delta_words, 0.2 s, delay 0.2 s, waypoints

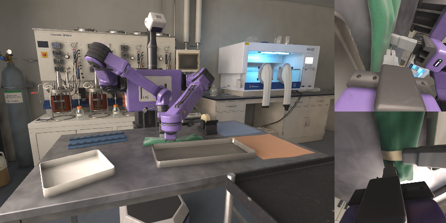R -24 305 880, 1 99 -15, 4 -15 -99, 0. L 9 287 839, -3 54 84, -2 -84 54, 2. Base. Camera 330, 0 20 98, 100 0 0

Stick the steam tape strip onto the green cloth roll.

R down 1 away 1 tipaway 0 L down 4 near 4 tipaway 0 close 1 B500500500
